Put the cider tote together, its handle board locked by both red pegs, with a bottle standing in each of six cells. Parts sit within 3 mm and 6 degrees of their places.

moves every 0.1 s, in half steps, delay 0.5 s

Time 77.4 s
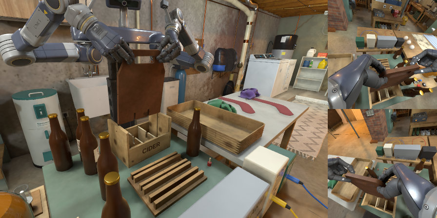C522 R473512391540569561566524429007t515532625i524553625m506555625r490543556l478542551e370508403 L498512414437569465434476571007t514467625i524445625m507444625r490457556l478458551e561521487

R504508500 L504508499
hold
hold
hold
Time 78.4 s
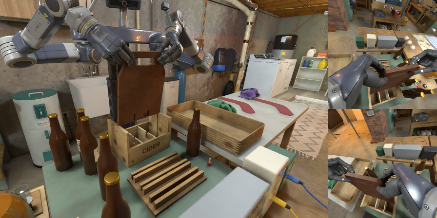C522 R474513389540568561567524429007t516532625i525553625m507555625r490543556l478542551e371510402 L499513413437569464434476571007t515467625i524445625m507444625r490457556l478458551e561522487

R497488510500502500500 Lt505480493i498507497
hold
L499498503
Rt505520493i496487495m499495498
hold
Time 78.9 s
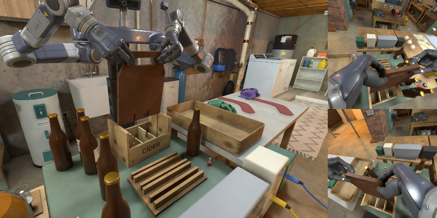C522 R473512390540569560566524429007t515532625i525553625m507555625r490543556l478542551e370508402 L499512413437569465434476571007t514467625i524446625m507444625r490457556l478458551e561521487

hold
hold
R498498507500498500500 L496498508
R495498508 L493498511
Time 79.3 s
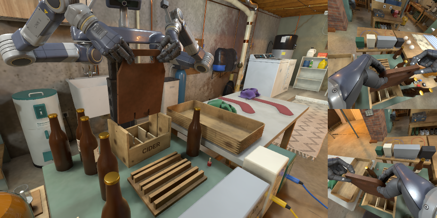C522 R473511391541569560565524428007t515532625i525553625m507555625r490543556l478542551e370508403 L499511414437569465434476571007t514467625i523445625m507444625r490457556l478458551e561521486

R495498510500498500500 L493498511500498500500
R495498510 L493498511
R495498508500498500500 L493498509500498500500
R495498508 L495498508
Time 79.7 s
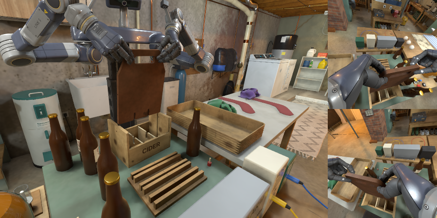C522 R473511391541569560565524428007t515532625i524554626m506555625r490543556l478542551e370508403 L499511414437569465434476571007t515467625i523445625m507444625r490457556l478458551e561521486

hold
L500498504
hold
hold
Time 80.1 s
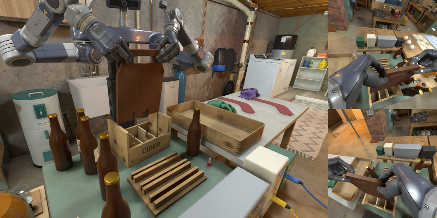C522 R472511392540569561566524429007t515532625i524554626m506555625r490543556l478542551e369509403 L497511415437569465434476571007t515467625i523445625m507444625r490457556l478458551e560520486

hold
R503500501 L501500502
R504502499 L504500499
R506504498 L505502496
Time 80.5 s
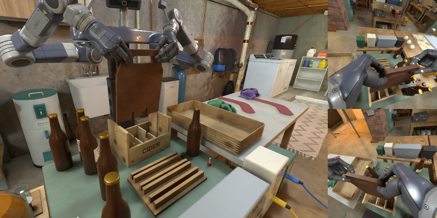C522 R472511393540569561566524429007t515532625i524554626m506555625r490543556l478542551e368509403 L497511416437569464433476570007t515467625i523445625m507444625r490457556l478458551e560520486

R507504497e504496499 L507504495
R507504497 L506504498i499506498m499511495e505502507
R506502498 L506502498
R504504500 L504504499500498500500
R503508501 L502508499
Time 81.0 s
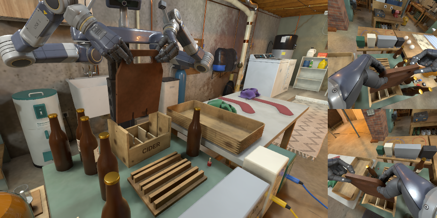C522 R472512392540569561566524429007t515532625i524554626m506555625r490543556l478542551e369509403 L497511415437569464433476571007t515467625i523445625m507444625r490457556l478458551e560521486

R503504501 L500504500
R501502504500498500500
hold
L500498504
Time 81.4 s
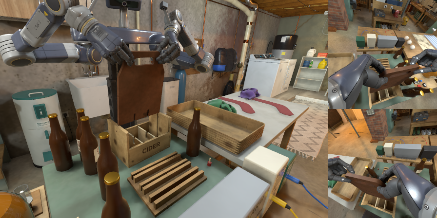C522 R474513391540569561566524429007t515532625i524554626m506555625r490543556l478542551e370508403 L499513414437569464433476570007t515466625i523445625m507444625r490457556l478458551e561521487

hold
hold
hold
R490498514494500496500 L489498515494500496500
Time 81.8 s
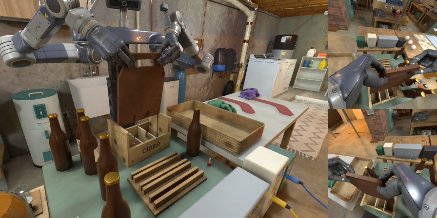C522 R474514390539569561567524430007t515532625i524554626m506555625r490543556l478542551e370509402 L499514413437569464433476570007t515466625i523445625m507444625r490457556l478458551e561522487

R478496527489500489500 L478498527490500491500
R472496534487500488500 L471496532488500490500
R472498534488500490500 L471498532488500490500
R480508527490500491500 L478510526490500491500
R488520519493500494500 L485520518493500494500
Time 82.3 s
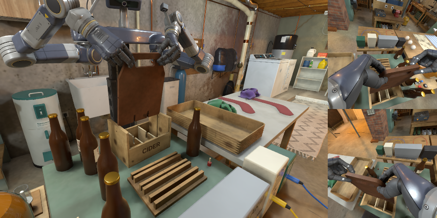C522 R473514391540569560567522429007t515532625i524554626m506555625r490543556l478542551e368510403 L498514414438569463433478570007t515466625i523445625m507444625r490457556l478458551e561522487

R495530510497500497500 L493530511497500497500
R500540506e491526510 L500542504e504528516
R500554504e492530512 L501554502t505480493m498512494e504538522
R500564504e494538513 L501562502e504548526
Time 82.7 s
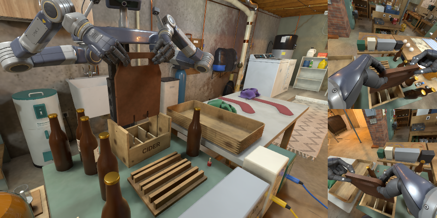C522 R468515397546571553568510428007t515532625i524554626m506555625r490543556l478542551e361516409 L492515420444571457431490572007t515466625i523445625m507444625r490457556l478458551e561521487

R501568504e497542514 L499566503e502552527
R501568504e497542514 L500568504e499552530
R499568503e497542516 L500568504e497552533
R500566504e498542518 L501566502m501511495e496548534
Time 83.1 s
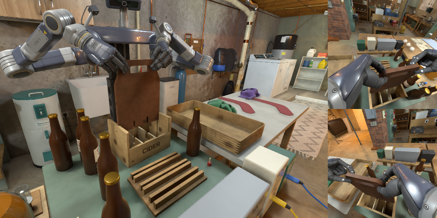C522 R467524398548571553568508427007t515532625i524554626m506555625r490543556l478542551e358523412 L492524421445571456431492572007t515466625i523445625m506444625r490457556l478458551e562527491

R500558504e499536515 L501560502e495542532
R501548504e500528513 L500548504
R501526504e502514506 L499526503m499512494
R499508503e502502499
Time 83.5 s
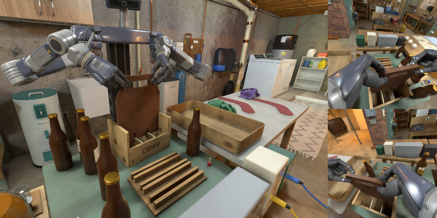C522 R467541398548570553568508427007t515532625i524554626m506555625r490543556l478542551e356533415 L492541421445571456431492572007t515466625i523445625m505444625r490457556l478458551e561539497

hold
hold
R501500504t504515495i498490495m500497499 L501500502t504485495i500504498m499509495
Rt501505499i499496499m500499500 Lt501495499i500502500m499503499
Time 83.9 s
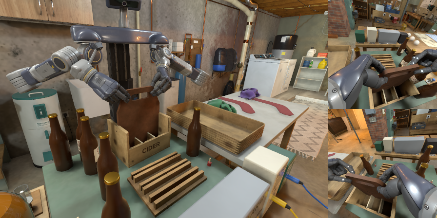C522 R467550398548570553568508427007t515532625i523554626m506555625r490543556l478542551e356539419 L492550421445571456431492572007t515466625i523445625m507444625r490457556l478458551e560546503

Rt500499500i500501500m500501500 L499500503t500501500i500499500m500499500
Rt500498500i500502500m500502500 Lt500502500i499498500m500498500
R501502502t500497500i500504500m500504500 Lt500503500i500496500m500497500
Rt500496500i500504500m500505500 Lt500504500i500495500m500496500
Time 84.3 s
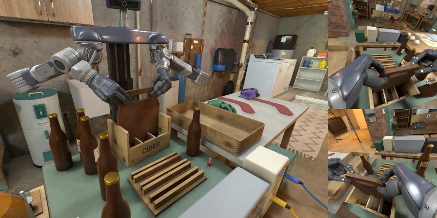C522 R467550398548571552568508427007t515532625i524554626m506555625r490543556l478542551e356539419 L492550421445571456431492572007t515466625i523445625m507444625r490457556l478458551e560546503

Rt500490500i499515500m500512500r500498504l500498504 L501500502t500510499i500488500m500488500r500500503l500502503
R499498503i500514500m500512500r500499503l500499503 Lt500508499i500488500m500488500r500501504l500501503
Rt501496499r500498507l501498506 Lr500502507l500501504
Rr500500504l500499503 Lm499496500r500501504l501503504
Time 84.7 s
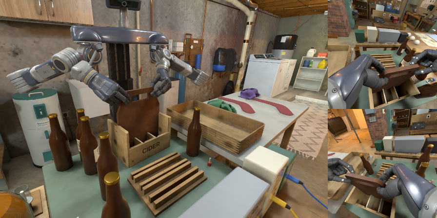C522 R467550398547571553568508428012t515530625i524556626m506557625r490543556l478542551e356539419 L492550421445571456431492572012t515469625i523443625m507442625r490457556l478458551e560546503

Rt500501500r500500504l500500503 Lr500499504l501502504
R500498500r500500502l500500502 Lr500500502
Rr500500502 Lr500500502l501500502
R499498503r500500502l501500502 Lt500499500
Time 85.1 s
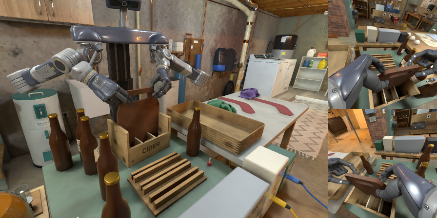C522 R467551398547571553568508427034t515521624i524571626m506570625r490541561l478540555e356539419 L492550421445571456431492572033t515478624i524430625m507429625r490459561l478459555e560546503

Rr500500502 Lr500500502
Rr500499501
R492488495t500496500i500505500m500505500r500499501l500499501 Lt500505500i500495500m500495500r500501501
R479466478
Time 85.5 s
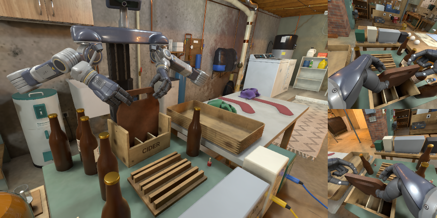C522 R467550398547571553568508427034t515522625i524571626m506571625r490541565l478540559e356539419 L492550421445571456431491572034t515478624i524429625m506429625r490459564l479461559e560546503

R467458470494496500500 L508488510
R459462471485486499500 L523470521
R457474478478480500500 L522454519499506496500
R462490489474476499500e494500507 L505444502498516490500
R466500494471474498500 L480446482500524487500
R467502493471476498500 L459456464499528485500e499442441
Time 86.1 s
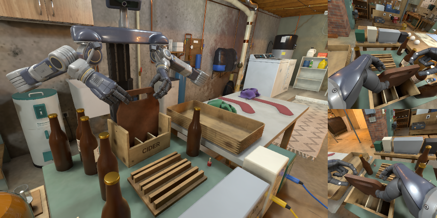C522 R464546394547571552569508428042t515519625i524576626m507575625r490540566l478539560e355537418 L492550422445571456431491572042t515482624i524425626m506424625r490460566l479461559e561546503

R467502493472476500500 L449464455497530482500
R466500496472474500500 L448466453497530482500
R466500496473474497500 L446466454498530484500
R466502496471476498500 L447466456497530482500e470452437
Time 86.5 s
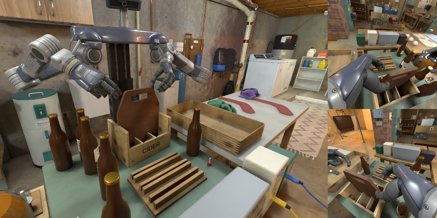C522 R455542390540579546579495439043t515518625i524576626m507576625r490540566l478539560e354537420 L495540423445573460437495577044t515483624i524424625m506424625r490460566l479461559e563538501

R466502496472476500500 L447466456497532482500e467452442
R467502497472474500500 L449470455498532484500e463456446
R466500496472474500500 L449478455498530484500
R466500496472474500500 L449492455497530482500
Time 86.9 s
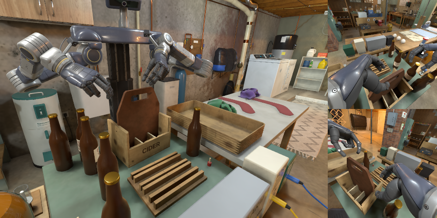C522 R447543387533588535589483457043t515518625i524576626m507576625r490540566l478539560e353540422 L484532413447580472456503590044t515483624i524424625m506424625r490460566l479461559e559526486

R467502497471474498500 L447506456497530482500
R466502496471476498500 L447518456498530484500
R466502496472476500500e494500507 L447528456496530484500
R467502497472474500500e494498507 L448536458496530482500
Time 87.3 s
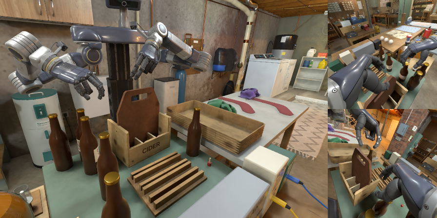C522 R439544385529593522595475480043t515518625i524576626m507576625r490540566l478539560e352541424 L472526403453587483480508598044t515483624i524424625m506424625r490460566l479461559e551516473

R467502497472474500500e496502506 L450540457497530482500
R466502496472476500500e498506507 L447542456497530482500
R466504496471476498500e498506507 L447542456497530482500
R464504496471474498500 L446540458498530484500
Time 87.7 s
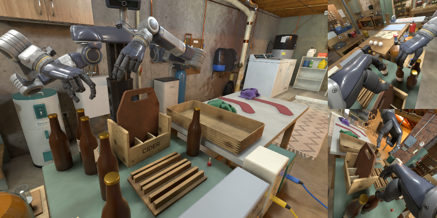C522 R432545383527596506596472504043t515518625i524576626m507576625r490540566l478539560e352543426 L460528393463593493504510599044t515483624i524424625m506424625r490460566l479461559e540515463

R464502496472474500500 L448544460498530484500
R466502496472474500500 L451550461496528484500
R466504496472476500500 L463552471498522488500
R464504496472476500500 L482552487497512493500e468514495
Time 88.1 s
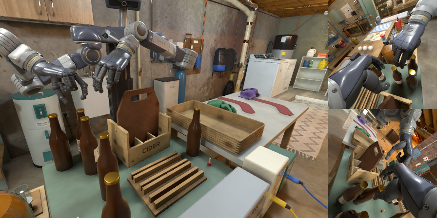C522 R424545381528595491593475527043t515518625i524576626m507576625r490540566l478539560e351544428 L449538382475597499529509595044t515483624i524424625m506424625r490460566l479461559e526515455

R467506497472476500500 L497538499
R469510497474476499500 L503516503
R473524497478480500500
R483540500487488500500e500520517
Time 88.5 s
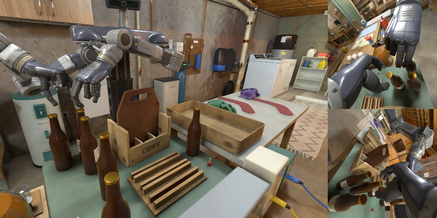C522 R416547379533592477585482550043t515518625i524576626m507576625r490540566l478539560e350546430 L438549373487599503550504587044t515483624i524424625m506424625r490460566l479461559e509517450

R494538502e501516515 L499498503
R499518503498498501500
hold
hold
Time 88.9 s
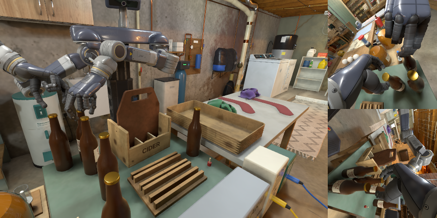C522 R409549377539585465574494567043t515518625i524576626m507576625r490540566l478539560e350548433 L437555372490599502553504585044t515483624i524424625m506424625r490460566l479461559e509519450

hold
hold
R501514502t500506500i500494500m500496500 L501512504t500496500i500504500m500504500
R501530502500502500500t500507500m500495500 L504528505501500502500t500495500i500505500m500505500
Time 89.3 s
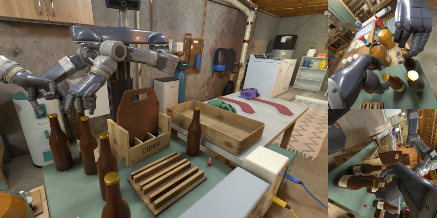C522 R407555376540584463571496570043t515518625i524576626m507576625r490540566l478539560e350550435 L437555372489599502553504585044t515483624i524424625m506424625r490460566l479461559e509519450

R501534502t500507500i500493500m500495500 L506532504i500505500m500505500
R501528504500500500500t500506500i500493500m500495500 L503526503t500496500i500505500m500505500
R501516504t500505500i500493500m500495500 L501516504t500497500i500505500m500505500
Rt500500499i500493500m500495500 Lt500497500i500505500m500505500
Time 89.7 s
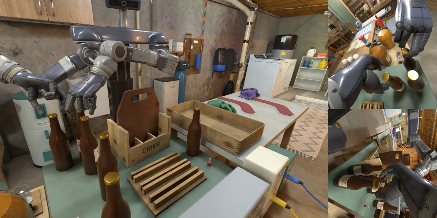C522 R407556376540584463571497570042t515519625i524575626m507575625r490540566l478539560e351551435 L437556372489599502553504585043t515482624i524425626m506424625r490460566l479461559e509520450

Rm500495500 Lt500497500i500506500m500505500
Ri500498499m500495500 Lt500496500i500505500m500505500
Rt501500500m500495500 Lt500496500i500501500m500505500
R499498503t501500500m500495500 Lt500501500m500505500
